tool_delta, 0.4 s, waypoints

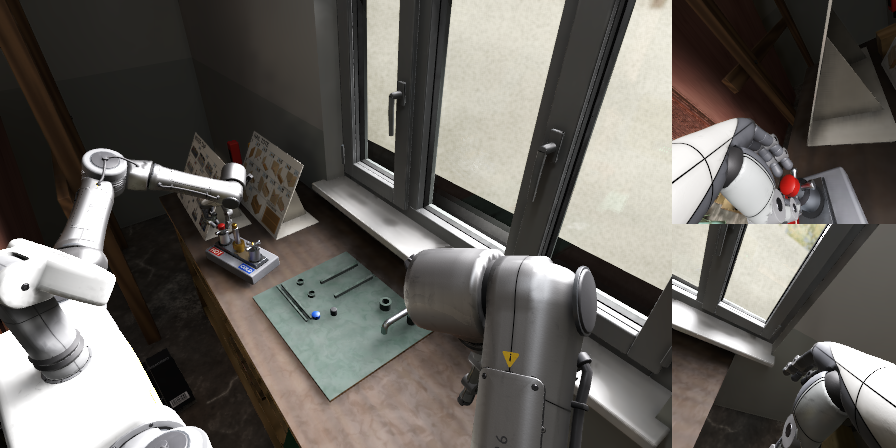R 193 466 308, 0 100 1, 96 0 27, 104, tips 9 -10 133, 25 112 135, 7 113 135, -11 113 131. L -443 776 1144, -1 100 0, 93 1 -36, 34, tips 14 -25 134, 25 -75 135, 7 -76 135, -11 -44 71. Base. Camera 1690, -3 57 82, 100 5 0

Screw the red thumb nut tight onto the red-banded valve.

R501501500500500500500 L500501500500500500494t501496501i500504500m500505500r500500499 B500500500
